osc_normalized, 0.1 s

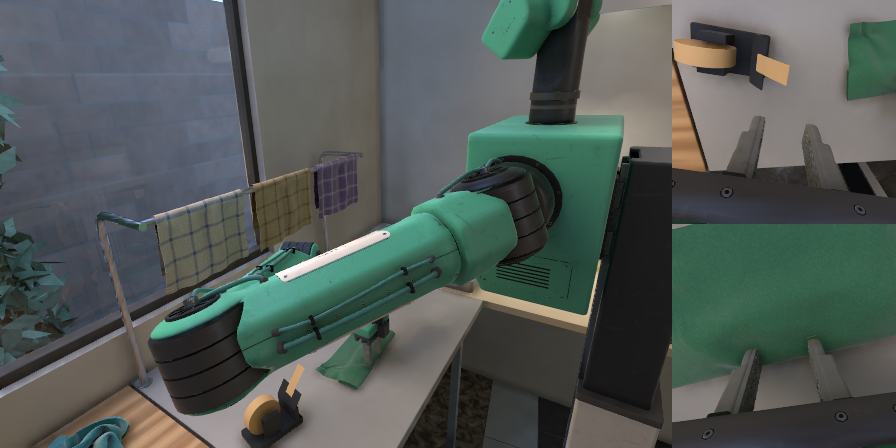R 409 36 24, 0 0 -100, 1 -100 0, 43. L 433 271 202, 0 -1 -100, -23 -97 1, 35. Base. Camera -40 773 730, 56 -75 -34, -81 -58 -5

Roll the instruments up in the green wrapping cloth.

[0.000, 0.000, 0.000, 0.000, 0.000, 0.000, 0.22, 0.000, 0.000, 0.000, 0.000, 0.000, 0.000, 0.37, 0.000, 0.000, 0.000]
